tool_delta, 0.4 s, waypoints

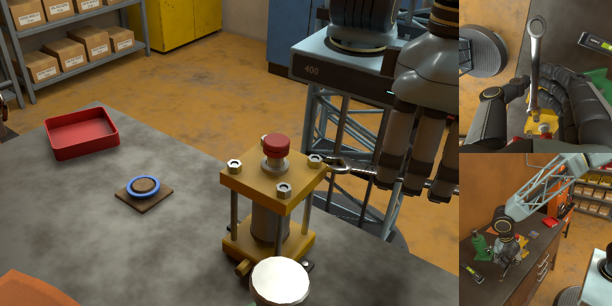R 227 326 409, -3 100 -7, -41 -8 -91, 12, tips 0 -21 176, 30 14 177, 0 15 177, -30 15 177. Base. Camera 1398, 0 58 81, 100 0 0

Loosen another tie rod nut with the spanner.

R490502500500500500488t500521491i500488494m500492497r500488495 B500500500
